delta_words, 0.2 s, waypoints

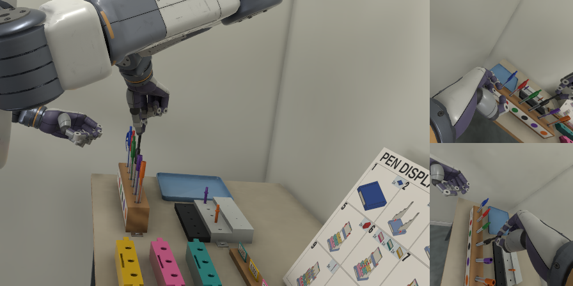R -127 272 1189, 7 99 8, 26 -10 96, 0, tips 15 39 124, 16 56 125, 7 43 72, -10 40 64, -21 39 57. L -255 345 1323, 77 34 -54, -58 0 -82, 7, tips 18 -31 106, 18 -63 108, 6 -44 74, -10 -41 66, -22 -39 60. Camera 1245, 3 23 97, 99 -13 0

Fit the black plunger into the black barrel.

R up 12 tipaway 0t501506498i501496499m500500497r500500497l501500498 L right 0 open 1t500500501i500500500m500500500r500500500l500500500
